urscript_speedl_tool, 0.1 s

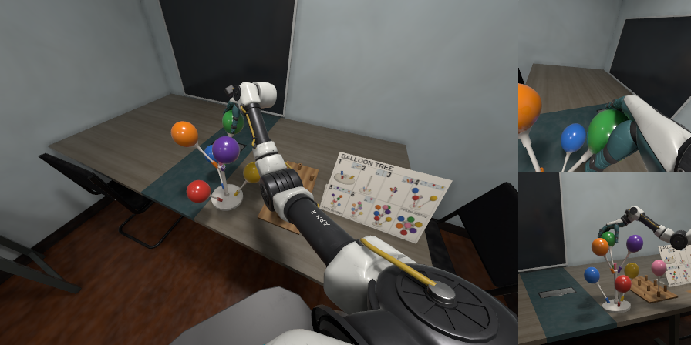R -123 348 673, -45 89 6, -34 -24 91, 96, tips 15 -11 123, 21 105 125, 4 105 125, -13 106 122, -28 104 102. Base. Camera 750, 0 69 72, 100 0 0

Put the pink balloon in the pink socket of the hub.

speedl(in_tool([0.001, -0.001, -0.083, 0.00, 0.00, 0.00]), a=5)
rq_move(0)
set_thumb([0.000, 0.000, 0.000])
set_index([0.000, 0.000, 0.000])
set_middle([0.000, 0.000, 0.000])
set_ring([0.000, 0.000, 0.000])
set_little([0.000, 0.000, 0.000])
set_base([0.000, 0.000, 0.00])
